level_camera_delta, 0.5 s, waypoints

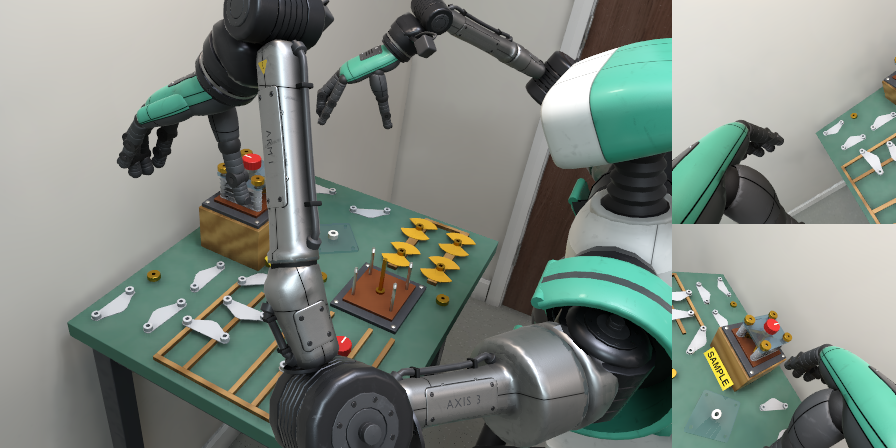R 71 463 994, -2 100 -1, -100 -2 -1, 96, tips 15 -12 123, 21 106 124, 4 103 125, -13 106 122, -28 104 102. L -122 338 558, 0 100 0, 88 0 -48, 96, tips 15 12 123, 21 -106 124, 4 -106 125, -13 -107 122, -28 -104 102. Base. Camera 709, 5 57 82, 100 -8 0

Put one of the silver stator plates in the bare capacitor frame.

R500500500500500500476t500500500i494500500m502440450r502434447l507435460 L500500500 B500500500
